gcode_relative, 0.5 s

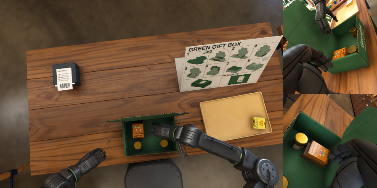R 475 -35 908, 0 0 -100, 28 96 0, 68, tips 12 -1 104, 17 80 105, 4 79 105, -10 80 102, -23 81 89. L 388 251 942, 9 -16 -98, -49 85 -18, 52, tips 12 -7 105, 18 -72 105, 4 -72 105, -11 -72 102, -23 -74 92. Base. Camera 518 44 1851, 16 -1 -99, -10 -100 0

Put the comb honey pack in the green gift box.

T1 G91 G1 X-4.4 Y-146.4 Z-0.7 A-0.2 B-0.1 C-23.3 S72.0
T1 M100 (thumb) -0.1 -2.1 -0.1
T1 M100 (index) 0.1 1.0 0.0
T1 M100 (middle) 0.0 2.0 0.0
T1 M100 (ring) -0.1 2.0 0.0
T1 M100 (little) -0.1 1.4 -0.1
T2 G91 G1 X-0.1 Y-0.3 Z0.1 A0.0 B0.0 C0.0 S52.3
